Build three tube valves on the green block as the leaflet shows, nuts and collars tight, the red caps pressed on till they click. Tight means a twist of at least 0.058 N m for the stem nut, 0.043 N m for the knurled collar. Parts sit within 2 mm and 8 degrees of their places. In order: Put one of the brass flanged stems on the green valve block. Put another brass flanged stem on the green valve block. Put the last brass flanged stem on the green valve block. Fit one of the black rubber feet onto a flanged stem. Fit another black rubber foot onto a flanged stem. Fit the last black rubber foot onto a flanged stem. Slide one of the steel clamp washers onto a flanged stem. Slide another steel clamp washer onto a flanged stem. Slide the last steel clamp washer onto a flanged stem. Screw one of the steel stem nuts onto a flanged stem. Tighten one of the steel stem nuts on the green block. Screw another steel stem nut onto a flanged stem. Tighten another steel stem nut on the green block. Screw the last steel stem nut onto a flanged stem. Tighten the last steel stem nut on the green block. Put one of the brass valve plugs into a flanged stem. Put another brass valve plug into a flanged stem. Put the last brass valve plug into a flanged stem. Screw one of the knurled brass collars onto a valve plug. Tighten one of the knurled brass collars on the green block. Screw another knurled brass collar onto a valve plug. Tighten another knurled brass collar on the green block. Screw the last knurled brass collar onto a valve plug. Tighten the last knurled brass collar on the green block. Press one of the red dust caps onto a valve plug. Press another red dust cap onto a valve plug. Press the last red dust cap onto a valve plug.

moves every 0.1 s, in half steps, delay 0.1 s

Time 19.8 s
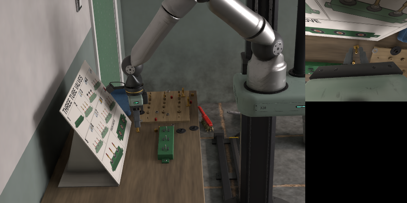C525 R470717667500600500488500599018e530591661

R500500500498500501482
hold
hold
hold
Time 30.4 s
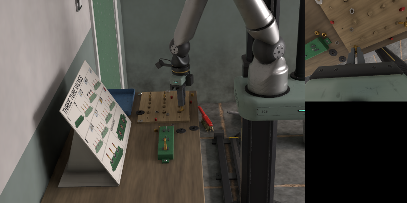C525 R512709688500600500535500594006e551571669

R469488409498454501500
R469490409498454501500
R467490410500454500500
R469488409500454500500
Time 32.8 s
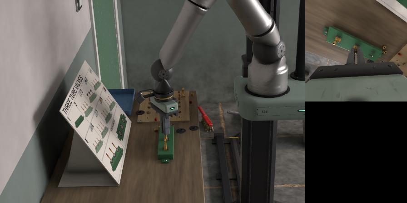C525 R496712640500600500453500588006e547580649

hold
R500500500
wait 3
R500500500500500500512
hold
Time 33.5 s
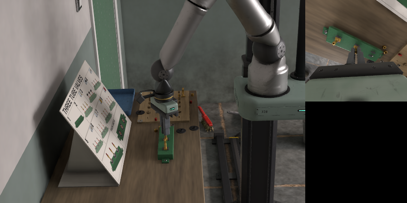C525 R496712640500600500453500588006e547580649

hold
hold
R499490503
R501466509500502500500
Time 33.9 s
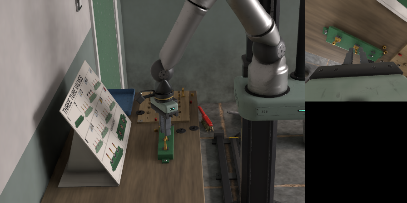C525 R496712640500600500453500588018e547580649

R506454525500512500500
R514466557500526500500
R518484585500538500500
R520496596500544500500
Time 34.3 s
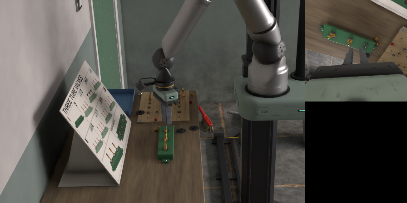C525 R498704649500600500466500594018e553575654

R523502597502544499500
R523502597500544500500
R522502599500544500500
R522502599500544500500
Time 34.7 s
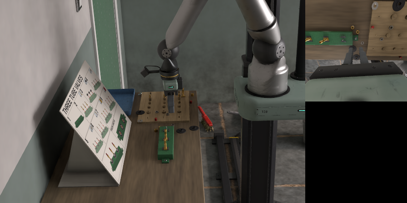C525 R502704671500600500500500600018e554571662

R522502595502544499500
R523502597502544499500
R521504598500542500500
R521502598500542500500
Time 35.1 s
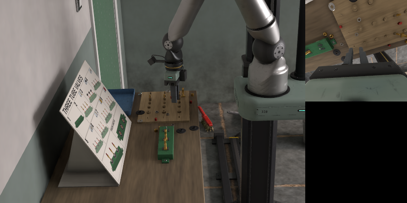C525 R507705693500600500534500594018e552570670

R523502597502544499500
R523502597502544499500
R521504598500544500500
R521502598500544500500
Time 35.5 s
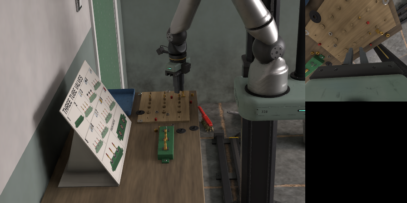C525 R512705715500600500563500578018e548571678

R521502591500540500500
R517502572501532502500
R511502552503524501500
R504500526
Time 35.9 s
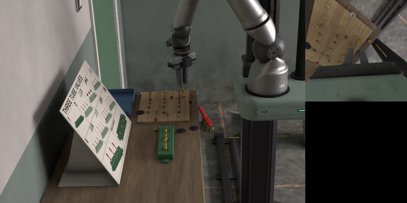C525 R516706733499600500582501557018e543573686

hold
R502500499500500500500
hold
R500506500
R500524500
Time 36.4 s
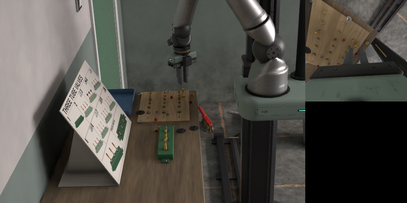C525 R516706735500600500584500554018e542574687

R500536500
R500536500
R500528500
R499520498
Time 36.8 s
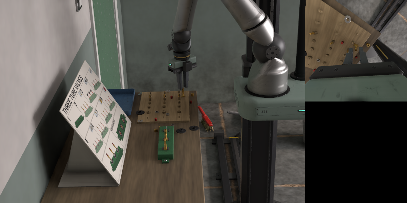C525 R516712735500600500584500554018e538577690

R500512500
hold
hold
R500500500500500500482
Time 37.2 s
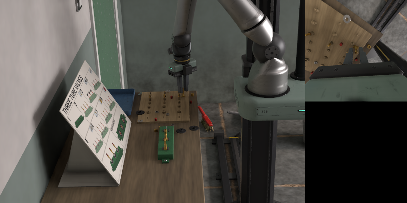C525 R516715735500600500584500555018e536579692

R500500500
hold
hold
hold
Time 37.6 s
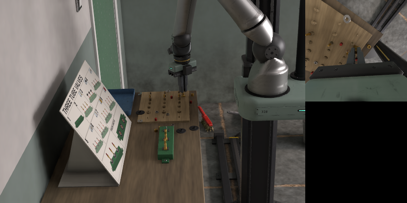C525 R516715735500600500584500555006e536579692

hold
R497468492500496500500
R493442478500488500500
R487454445500470500500
R478478415499454498500
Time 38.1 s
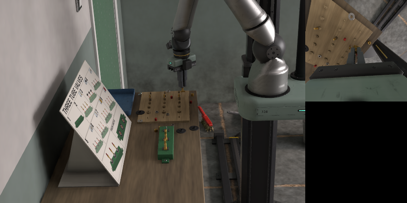C525 R515707731499600500580500561006e541575688

R474490398500446500500
R475494395500444500500
R473496397500444500500
R472496395500444500500
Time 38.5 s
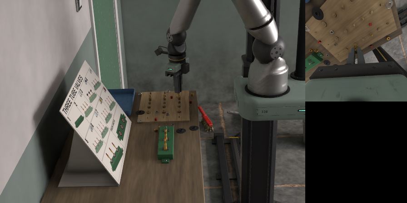C525 R510705708500600500548500588006e548571678

R473496397500444500500
R473496397498446501500
R472496395497446499500
R473496397499444498500
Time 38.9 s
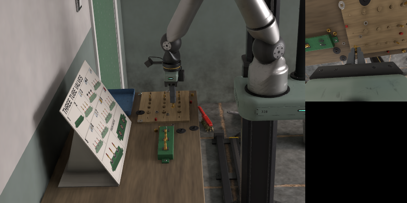C525 R504704685500600500507500600006e552570670

R473496397500444500500
R474496398498446501500
R478496415498454501500
R483498435500466500500
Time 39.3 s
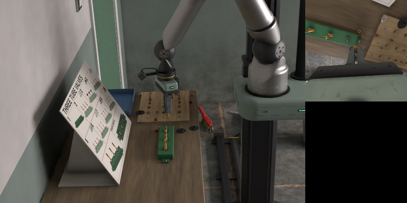C525 R498703662500600500466500594006e552572663

R492498465500482500500
hold
hold
hold
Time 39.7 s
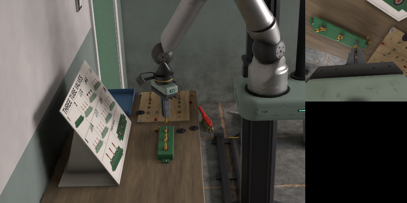C525 R497703656500600500455500589006e552573660

R500500500500500500500
hold
R500504500
R500518500500504500500
R498530501500508500500
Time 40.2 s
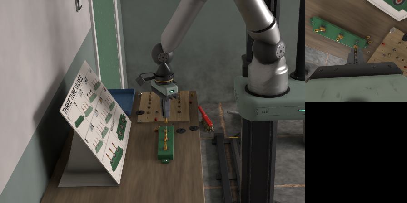C525 R497704656500600500455500589006e552573660

R498528501
R500518500
hold
hold
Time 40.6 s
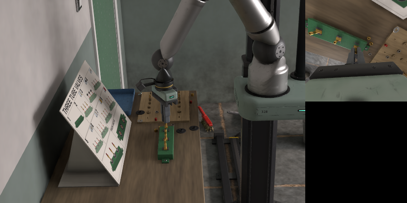C525 R496709656500600500458500591006e548576658

R500500500
hold
R500502500
R500510500
R500518500
R500516500
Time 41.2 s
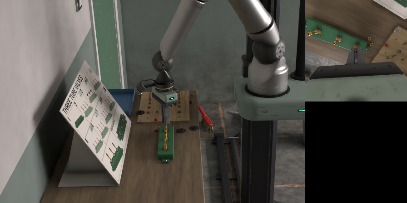C525 R496710656500600500458500591006e547576658

R500508500
R500504500
hold
hold
R500500500
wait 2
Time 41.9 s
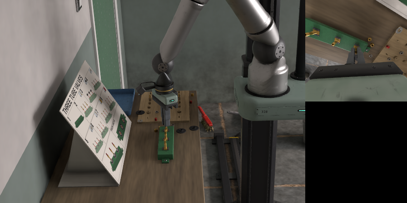C525 R496712656500600500458500591006e545577658

hold
R500500500500500500512
hold
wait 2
R500492500
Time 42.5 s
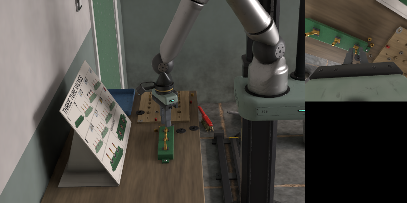C525 R496712656500600500458500591018e545577658

R500472500
R508460505500508500500
R526474515500524500500
R540500522500538500507
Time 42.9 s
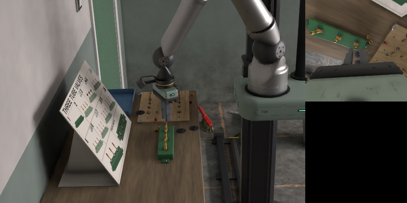C525 R498706657500600500462500593018e550574659

R546534525500544500500
R546550525500542500500
R536546520502534499500
R524530516500522500500
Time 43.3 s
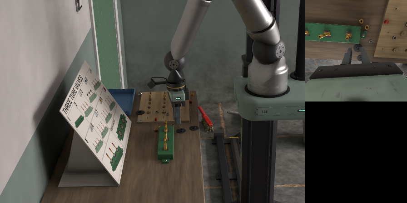C525 R508713662500600500493500600025e550574659

R511514507500510500500
hold
hold
R500500500
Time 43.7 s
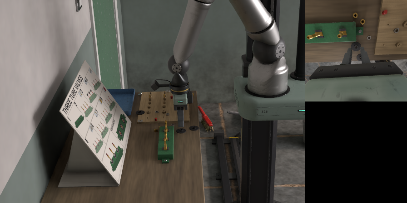C525 R510716664500600500500500600025e548575659

R500506500
R502524499
R500534500
R499526498
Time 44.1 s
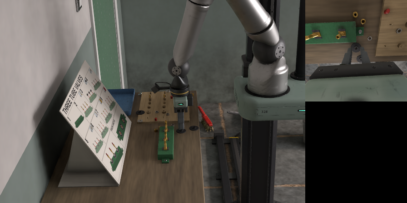C525 R510720663500600500500500600025e546577659

R499514498
R500506500
hold
hold
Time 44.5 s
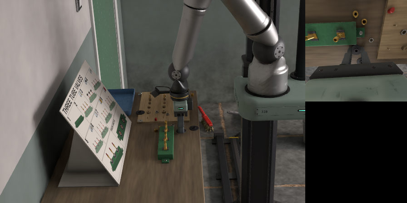C525 R510723663500600500500500600025e542579659

R500500500500500500495
hold
R500500500500500500495
hold
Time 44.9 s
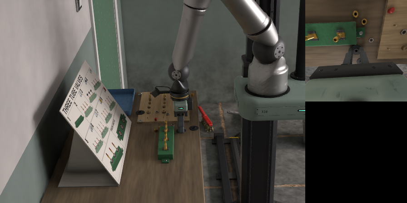C525 R510723663500600500500500600017e542579659

R500500500500500500495
hold
R500502500500500500496
hold
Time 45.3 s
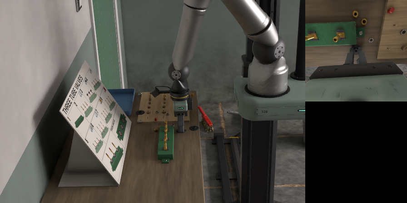C525 R510722663500600500500500600012e542579659

R500500500500500500497
R500500500500500500497
R500500500500500500497
R500500500500500500497
R500500500500500500497
R500500500500500500504
hold
R500500500500500500514
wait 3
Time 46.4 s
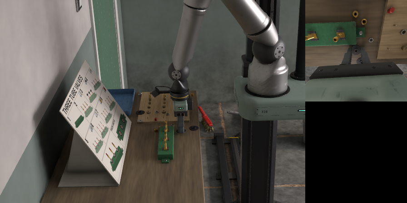C525 R510722663500600500500500600025e542579659

hold
R500500500500482500500
R500500500500458500500
R500500500500438500500
R500500500500424500500
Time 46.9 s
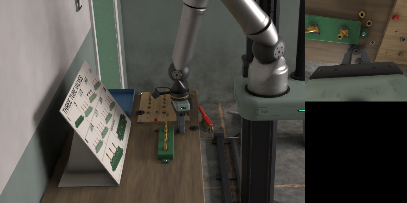C525 R510722663500600500478500598025e541579660

R500500500499432498500
R500500500499450498495
R500500500500472500500
R500500500500490500495
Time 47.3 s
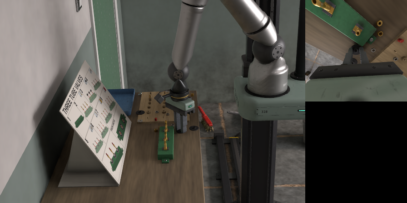C525 R510723664500600500438500578020e540578665

hold
R500500500500500500495
hold
hold
hold
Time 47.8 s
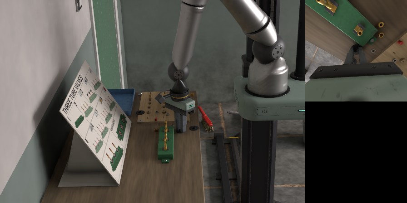C525 R510722663500600500436500576014e540578665

R499470494499502503495
R494440483499506506500
R482440452496516509500
R467454421495526515500
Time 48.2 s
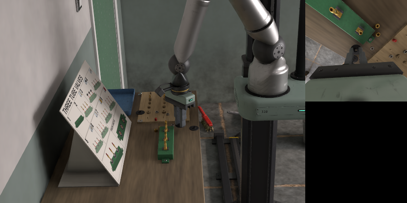C525 R509714660497600499439499579015e547574665

R463462407494532518500
R464466405492534521500
R460468402489532521500
R461470404488530519500
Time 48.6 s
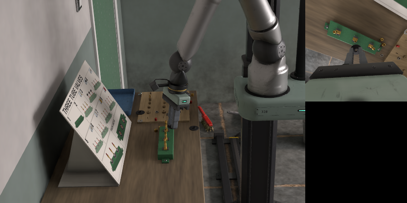C525 R501706640483598496460496592015e557572656

R469474420489526516500
R476480439492520514500
R487488468495512508500
R495498489
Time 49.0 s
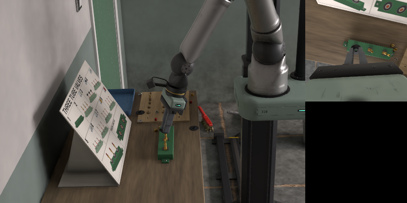C525 R495700624471595494477500597015e565573646

hold
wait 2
R501500502
hold
hold
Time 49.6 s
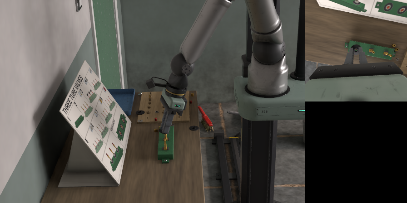C525 R494700623470595493478500598015e565574645

R506518501
R508534502
R504530502498500501500
R500516500
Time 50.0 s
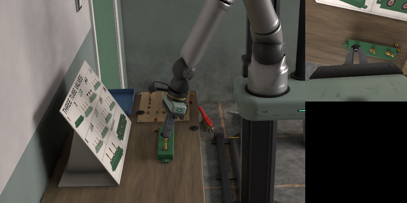C525 R495705624470595493478500598015e563575644

R500510500
R500508500
R497504499
R494500499501500497500
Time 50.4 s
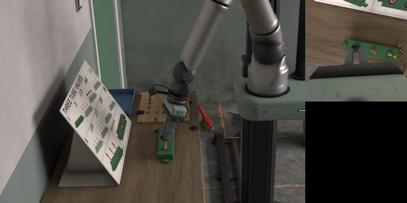C525 R495707624470595493478501598015e561576644

R494500499503500489500
R494502499506500480500
R497502499507500474500
R497502499505500474500
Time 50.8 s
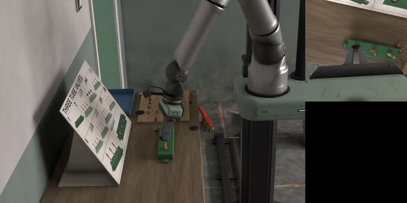C525 R494707623481598496478500598015e558577643

R497502499505500474500
R500502500504500476500
R503504501503500486500
R503506501
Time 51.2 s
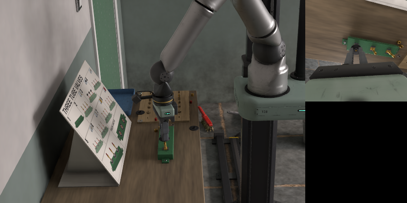C525 R494708623499600499478501598015e553581641

R503504501
hold
hold
hold
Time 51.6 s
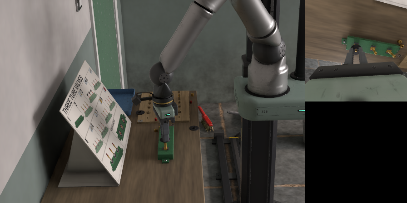C525 R495708624500600500478500598015e552582641

R500514500
R500528500
R500532500
R500530500
